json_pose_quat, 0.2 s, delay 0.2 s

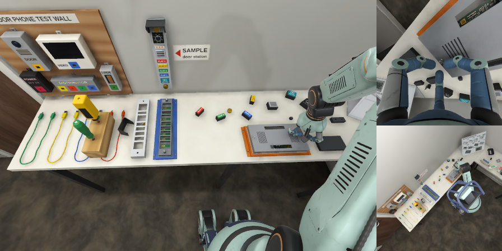R 376 -290 54, -2 -30 -95, 91 40 -14, 18, tips 0 -17 132, 15 9 133, -14 9 133. Base. Camera 42 209 682, 52 -1 -85, -1 -100 0
{"arm": {"position": [0.376, -0.290, 0.054], "rotation": [0.075, 0.531, 0.834, -0.132], "gripper": 0.018, "thumb": [0.000, -0.017, 0.132], "index": [0.015, 0.009, 0.133], "middle": [-0.014, 0.009, 0.133]}, "base": [0.000, 0.000, 0.000]}

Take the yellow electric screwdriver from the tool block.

{"arm": {"position": [0.375, -0.291, 0.071], "rotation": [0.020, 0.538, 0.842, -0.029], "thumb": [0.000, -0.016, 0.132], "index": [0.015, 0.008, 0.133], "middle": [-0.014, 0.008, 0.133]}}
